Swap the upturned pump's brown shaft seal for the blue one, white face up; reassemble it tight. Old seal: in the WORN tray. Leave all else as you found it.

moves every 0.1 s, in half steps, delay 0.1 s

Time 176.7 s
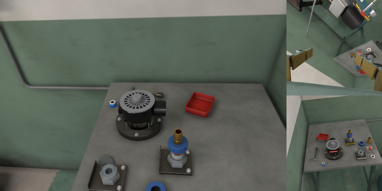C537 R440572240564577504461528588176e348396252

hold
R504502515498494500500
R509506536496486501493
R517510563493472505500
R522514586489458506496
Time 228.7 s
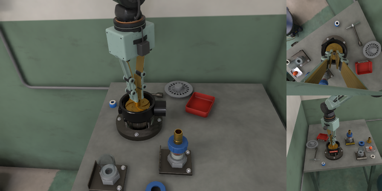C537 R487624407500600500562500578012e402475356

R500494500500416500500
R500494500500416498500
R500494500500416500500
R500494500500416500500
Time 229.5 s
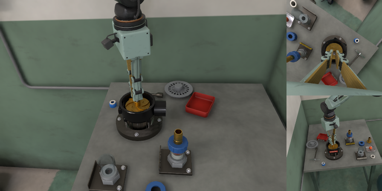C537 R487623407500600500468500595012e402475356

hold
R493482493500510500500
R484464482500520500500
R462460456500534500500
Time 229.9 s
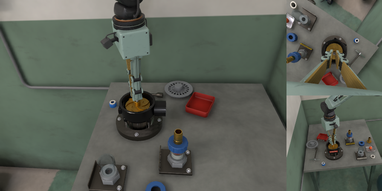C537 R486620405500600500475500597012e401471355

R443474431500546500500
R429488415500552502500
R426498413499554504500
R431524417499558506500
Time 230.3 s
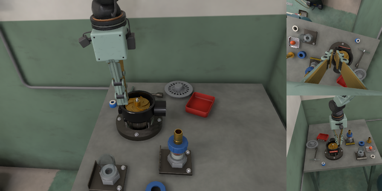C537 R473617390502600502510498599012e395452346

R438552426497562506500
R457582449497560506500
R476602472497556504500
R492608489497548504500
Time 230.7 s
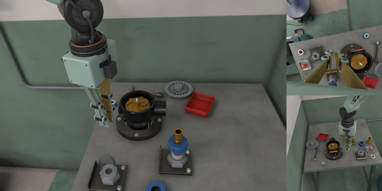C537 R463632378500600501551499586012e397455344

R498598498498540500500
R500572500500528498500
R500550500500520498500
R500530500500512498500
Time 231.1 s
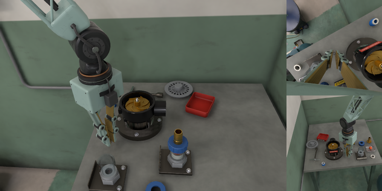C537 R463648378499600500569501572012e403467347

R500524500500508498500
R500524500
R500522500500504500510
R500514500500502500509
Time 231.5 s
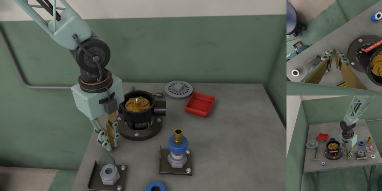C537 R463653378500600500572500569012e405470348

hold
hold
hold
hold
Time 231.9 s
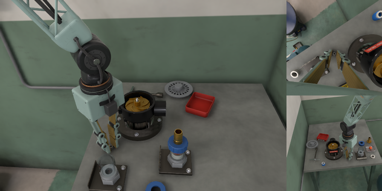C537 R463653378500600500572500569021e405471348

hold
R500482500500504500500
R500464500500510498500
R500450502503528496500
R500450502505546495500
R502448500505558495500
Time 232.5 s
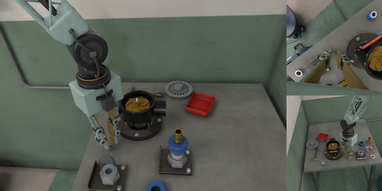C537 R463646378502600501581498558021e401463346

R500444498507562495500
R502446502507562495500
R504446503509562495500
R505448507509562495500
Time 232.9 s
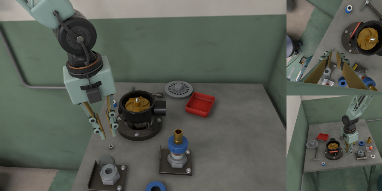C537 R463635378508600504598492518021e396452343

R509450509511562495500
R512454518513560494500
R517456523517560492509
R522460529519560493500
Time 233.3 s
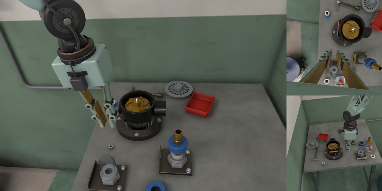C537 R465626380514599507597488478021e392446342

R527468538522558491520
R535474552524556489500
R542482561528554486509
R549490566530548486500
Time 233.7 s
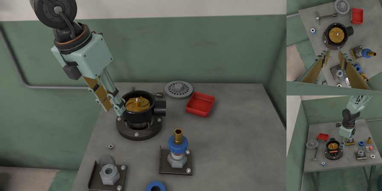C537 R470619388525596514578489438041e388442343

R549498566530540486505
R541498554524530487500
R527500540518520490500
R513498524511510494500
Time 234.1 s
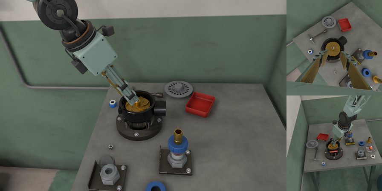C537 R481617401538589523554499416055e389446347

hold
hold
hold
R500502502
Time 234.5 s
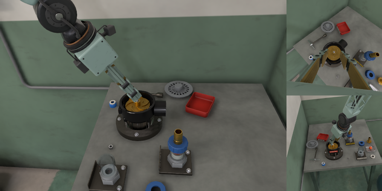C537 R482617403541588525551500414055e389446348

hold
R506508503500500500486
R515520508
R521534511500500500480
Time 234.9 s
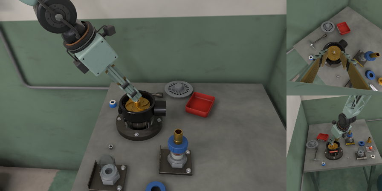C537 R482618404541588525551500414055e390448349

R521538511
R511534508
R505532505
R502524502
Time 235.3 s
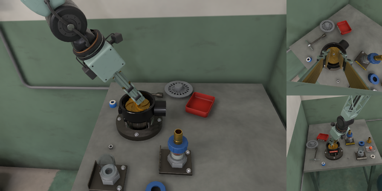C537 R486626406541588524551500414035e393455351

hold
R500502500
hold
R500502500500500500465
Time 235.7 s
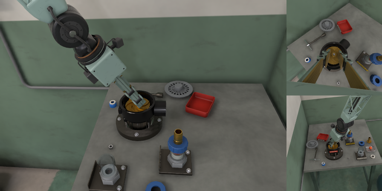C537 R486628406541588525551500414035e394456351

hold
hold
hold
hold
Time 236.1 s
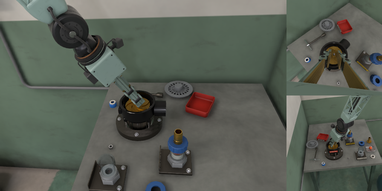C537 R486628406541588525551500414021e394456351

hold
hold
hold
R500492500
R500484498
